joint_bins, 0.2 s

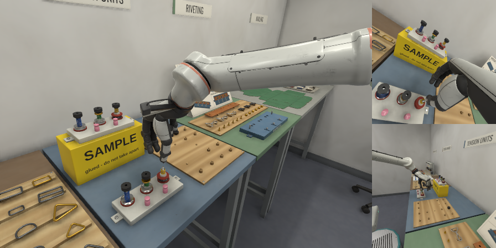R joints 5 4 100 -36 49 23, 662 -93 93, 1 -2 -100, 87 -49 2, 36, tips 21 37 177, 33 95 178, 9 95 178, -14 57 93, -30 56 84. Torso joints 334. Camera 369 363 441, 37 -83 -42, -90 -43 5

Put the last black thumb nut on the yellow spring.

150 136 118 155 121 88 69 128 128 128 128 128 128 128 128 128 128 128 129 128 128 129 128
